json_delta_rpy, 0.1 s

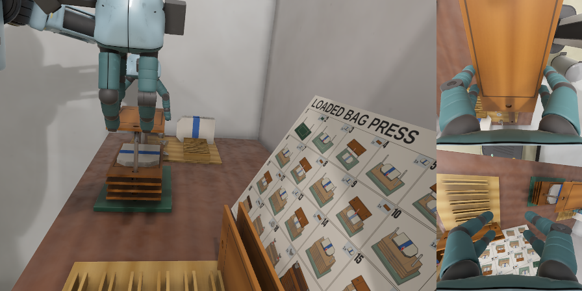R 449 -248 265, -4 37 -93, -10 92 38, 49, tips 19 -33 131, 19 33 131, -19 33 131, -19 -33 131. L 405 138 182, 0 0 -100, -100 -8 0, 107, tips 19 61 131, 19 -61 131, -19 -62 131, -19 61 131. Base. Camera 517 -639 333, 10 96 -27, 99 -7 10

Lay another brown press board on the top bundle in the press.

{"left": {"position": {"x": 0.2, "y": 0.4, "z": -1.5}, "rotation": {"roll": 0.0, "pitch": -0.2, "yaw": 0.2}, "grip": 0.82}}
